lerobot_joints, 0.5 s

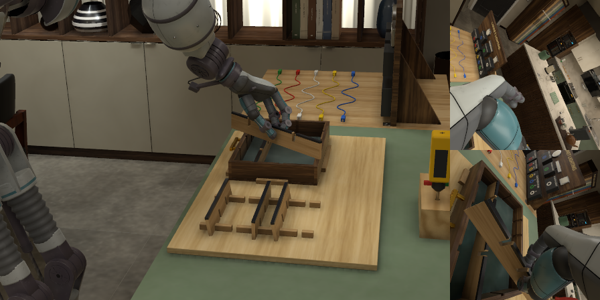R joints 134 4 -143 106 28 -37 76, 730 95 138, 51 -27 -82, 47 88 0, 3, tips 22 46 153, 31 69 155, 6 70 154. L joints 2 144 39 127 -113 56 20, 677 142 656, 84 -49 -21, -38 -83 40, 119, tips 21 14 152, 30 -130 154, 6 -130 154. Torso joints 524. Camera 1194 -1586 807, -31 87 -38, 95 32 -3
{"right_j1.pos": 133.6, "right_j2.pos": 4.3, "right_j3.pos": -142.6, "right_j4.pos": 105.6, "right_j5.pos": 27.6, "right_j6.pos": -36.7, "right_j7.pos": 75.7, "right_grip.pos": 2, "right_thumb_x.pos": 21.6, "right_thumb_y.pos": 46.0, "right_thumb_z.pos": 152.5, "right_index_x.pos": 30.6, "right_index_y.pos": 68.6, "right_index_z.pos": 154.6, "right_middle_x.pos": 5.7, "right_middle_y.pos": 69.8, "right_middle_z.pos": 154.1, "left_j1.pos": 1.8, "left_j2.pos": 143.8, "left_j3.pos": 38.6, "left_j4.pos": 126.6, "left_j5.pos": -113.4, "left_j6.pos": 55.5, "left_j7.pos": 20.4, "left_grip.pos": 100, "left_thumb_x.pos": 21.4, "left_thumb_y.pos": 13.7, "left_thumb_z.pos": 151.9, "left_index_x.pos": 29.9, "left_index_y.pos": -129.7, "left_index_z.pos": 153.6, "left_middle_x.pos": 5.8, "left_middle_y.pos": -130.2, "left_middle_z.pos": 154.5, "t1.pos": 523.7}

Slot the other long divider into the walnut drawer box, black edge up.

{"right_j1.pos": 124.1, "right_j2.pos": 1.4, "right_j3.pos": -129.1, "right_j4.pos": 97.6, "right_j5.pos": 46.5, "right_j6.pos": -60.2, "right_j7.pos": 67.8, "right_grip.pos": 0, "right_thumb_x.pos": 22.6, "right_thumb_y.pos": 62.1, "right_thumb_z.pos": 147.5, "right_index_x.pos": 29.6, "right_index_y.pos": 56.4, "right_index_z.pos": 149.9, "right_middle_x.pos": 5.8, "right_middle_y.pos": 63.8, "right_middle_z.pos": 151.1, "left_j1.pos": 1.7, "left_j2.pos": 143.8, "left_j3.pos": 38.6, "left_j4.pos": 126.6, "left_j5.pos": -113.5, "left_j6.pos": 55.5, "left_j7.pos": 20.5, "left_grip.pos": 100, "left_thumb_x.pos": 21.4, "left_thumb_y.pos": 13.7, "left_thumb_z.pos": 151.9, "left_index_x.pos": 29.9, "left_index_y.pos": -129.7, "left_index_z.pos": 153.6, "left_middle_x.pos": 5.8, "left_middle_y.pos": -130.2, "left_middle_z.pos": 154.5, "t1.pos": 524.3}
